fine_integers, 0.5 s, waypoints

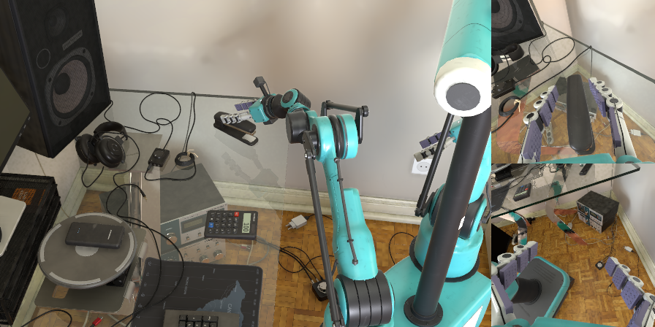R 284 -422 836, 59 54 -60, 36 -84 -40, 116. L 786 -186 825, 84 12 -53, 14 -99 -1, 59. Camera -420 972 2190, 51 -52 -69, -71 -71 0
28362,-42213,83586,-24102,-2633,-9732,11600,78562,-18630,82525,-26786,-1906,-14818,5909

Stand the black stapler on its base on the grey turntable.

28355,-42211,83591,-24109,-2641,-9746,11600,78790,-18123,79285,-26993,-1495,-14978,5909
